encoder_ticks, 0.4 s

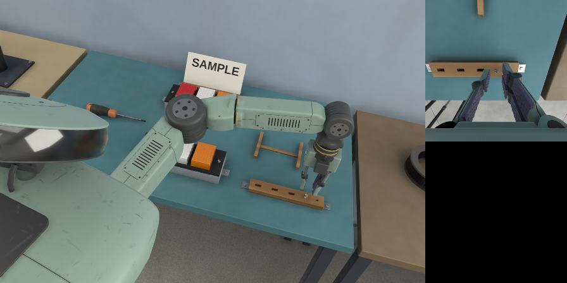R joints 0 106 90 71 75 96 -84, 713 -367 66, 0 0 -100, 20 -98 0, 24. Torso joints 609. Base. Camera -64 -344 894, 67 25 -70, 43 -90 10
2051,3255,3067,2857,2899,3137,1095,24,609,0,0,2048

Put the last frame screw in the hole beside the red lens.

2048,3248,3071,2867,2904,3126,1092,24,609,0,0,2048
